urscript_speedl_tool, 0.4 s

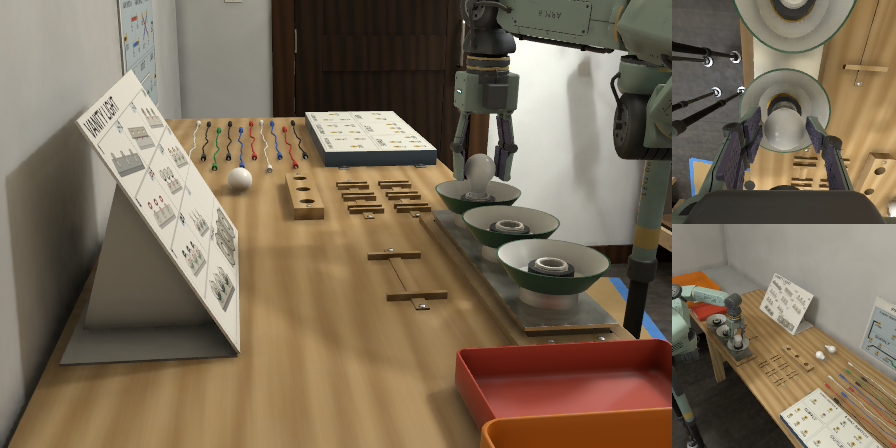R 229 286 1160, 0 100 0, -98 0 -18, 57. Base. Camera 1253, 0 31 95, 100 -1 0

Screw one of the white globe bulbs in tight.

speedl(in_tool([0.000, -0.001, 0.000, -0.01, 0.00, -2.25]), a=5)
rq_move(133)
set_base([0.000, 0.000, 0.000])
